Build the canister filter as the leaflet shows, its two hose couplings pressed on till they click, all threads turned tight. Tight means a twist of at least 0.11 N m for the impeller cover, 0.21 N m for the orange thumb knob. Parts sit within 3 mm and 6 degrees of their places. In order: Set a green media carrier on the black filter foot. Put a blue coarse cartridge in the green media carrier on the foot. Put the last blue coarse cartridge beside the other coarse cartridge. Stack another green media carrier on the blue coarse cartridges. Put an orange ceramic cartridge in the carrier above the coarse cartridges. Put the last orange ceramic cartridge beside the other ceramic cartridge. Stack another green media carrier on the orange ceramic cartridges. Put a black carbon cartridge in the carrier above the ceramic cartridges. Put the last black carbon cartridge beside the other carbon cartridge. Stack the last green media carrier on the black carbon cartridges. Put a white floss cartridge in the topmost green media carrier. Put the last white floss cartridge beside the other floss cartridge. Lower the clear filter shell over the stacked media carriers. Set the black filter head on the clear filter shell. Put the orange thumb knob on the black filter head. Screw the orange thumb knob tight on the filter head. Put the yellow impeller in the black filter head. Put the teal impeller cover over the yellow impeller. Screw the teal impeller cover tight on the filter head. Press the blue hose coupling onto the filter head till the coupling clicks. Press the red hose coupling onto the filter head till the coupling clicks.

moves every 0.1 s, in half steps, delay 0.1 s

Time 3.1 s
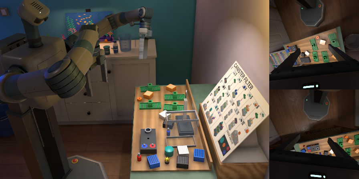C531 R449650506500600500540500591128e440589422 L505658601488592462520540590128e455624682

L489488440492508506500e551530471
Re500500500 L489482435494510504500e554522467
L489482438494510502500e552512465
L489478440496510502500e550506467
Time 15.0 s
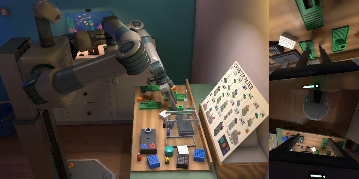C531 R469650533500600500503500600128e492588453 L550720560540591492519501598042e495624638

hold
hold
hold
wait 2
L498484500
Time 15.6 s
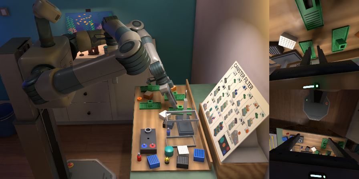C531 R469650533500600500503500600128e492588453 L550720560540591493519500598026e495624638

L498470498500500500503
L502454494
L507448486500500500510
L518454469500498500500
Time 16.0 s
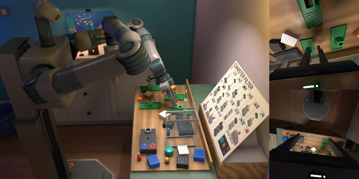C531 R469650533500600500503500600128e492588453 L551715559540591493519500598038e495622638

L528466455500498500504e519484451
L528480453500496500500e521490445
L524486461
L513490477
